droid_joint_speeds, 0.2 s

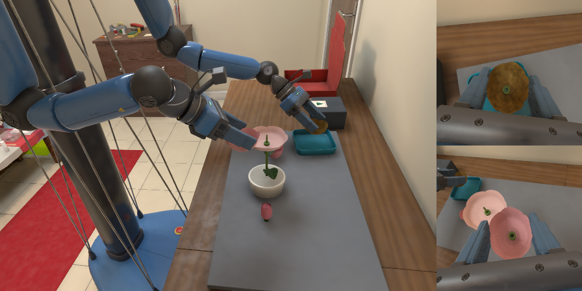R joints -8 -9 116 23 -62 151, 510 -75 250, 62 44 -65, 58 -82 0, 59. L joints 11 9 67 34 -33 136, 639 259 102, 76 -16 -63, -20 -98 0, 58. Torso joints 819. Base. Camera 688 -579 599, -35 74 -57, 92 37 -9

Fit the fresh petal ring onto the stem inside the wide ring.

[-0.24, 0.18, -0.18, -0.06, 0.03, 0.08, 0.41, 0.01, 0.14, -0.51, 0.37, 0.29, -0.43, 0.42, 0.000, 0.000, 0.000, 0.00]
